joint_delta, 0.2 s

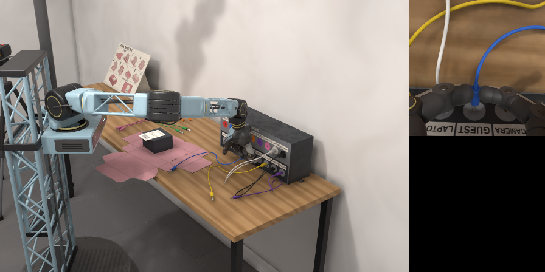R joints 36 79 72 95 -85 58 -69, 819 122 48, 18 15 -97, -59 81 1, 6, tips 0 -17 158, 30 108 170, 0 12 161, -30 96 176. Torso joints 538. Base. Camera 612 -1929 1112, 1 91 -42, 100 -1 0

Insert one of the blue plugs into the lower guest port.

R492502499489502500496494t500520487i500501499m500470477r500500500 B500500500
